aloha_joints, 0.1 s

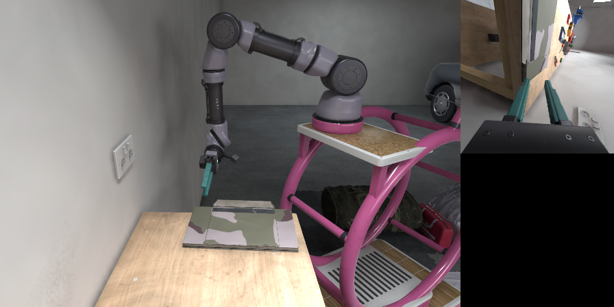R joints 26 65 -4 117 75 83 -117, 742 -131 63, 54 73 -41, 21 35 91, 31. Camera 1078 713 552, -42 -83 -37, -89 46 -1
[0.446, 1.130, -0.076, 2.036, 1.314, 1.456, -2.044, 0.39]

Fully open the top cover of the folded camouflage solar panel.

[0.438, 1.178, -0.065, 2.003, 1.339, 1.449, -2.058, 0.39]
